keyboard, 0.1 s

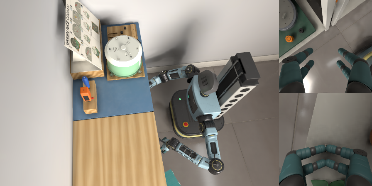R 0 1882 785, 0 100 0, -88 0 -47, 0, tips 19 -7 109, 19 8 110, -19 6 108, -19 -6 108. L 221 1670 324, -22 97 12, 47 0 88, 62, tips 19 39 131, 19 -39 131, -19 -39 131, -19 39 131. Base. Camera 1971, 2 90 43, 100 -2 0

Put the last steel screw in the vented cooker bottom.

R> r3
